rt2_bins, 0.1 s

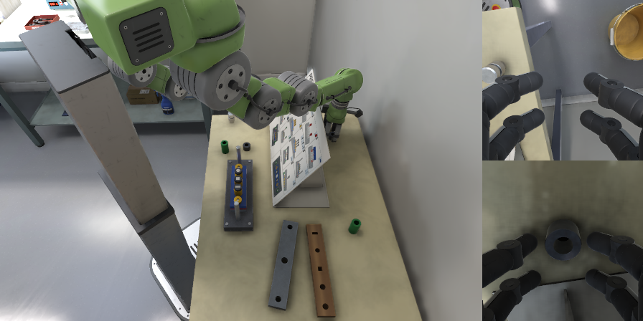R 612 -134 24, -5 7 -100, -77 -64 0, 40, tips 18 -28 147, 18 28 147, -18 28 147, -18 -28 147. L 451 278 149, 0 0 -100, 75 66 0, 33, tips 19 25 147, 18 -24 146, -18 -24 147, -18 24 146. Base. Camera -167 -625 927, 37 52 -77, 78 -63 -5

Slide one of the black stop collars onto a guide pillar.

0 128 128 128 128 128 128 177 128 130 128 128 126 128 128 126 128 128 130 128 128 128 128 128 128 128 188 128 128 128 128 128 128 128 128 128 128 128 128 128 128 128
